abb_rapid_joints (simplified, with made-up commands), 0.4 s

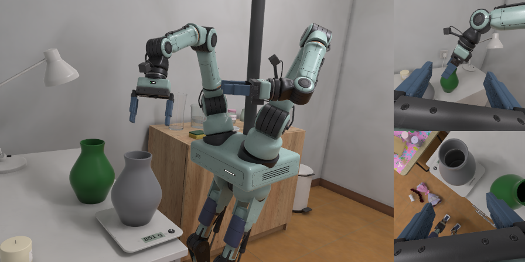R joints -59 38 -36 79 12 54 152, 450 114 278, 25 29 -92, 76 -65 0, 94. L joints 27 -33 -16 147 78 69 49, 259 220 391, 81 -59 -3, -59 -81 1, 94. Torso joints 338. Camera 894 954 493, -58 -78 -24, -81 58 8
T_ROB_R: MoveAbsJ [-58.6,38.2,-35.6,79.3,12.4,53.6,152.3], v10, fine, tool0;
T_ROB_R: g_MoveTo 94.0;
T_ROB_L: MoveAbsJ [26.8,-32.9,-16.4,146.6,78.3,69.2,49.2], v10, fine, tool0;
T_ROB_L: g_MoveTo 94.0;
Set_torso [338.1];

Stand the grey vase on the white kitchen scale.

Stop;
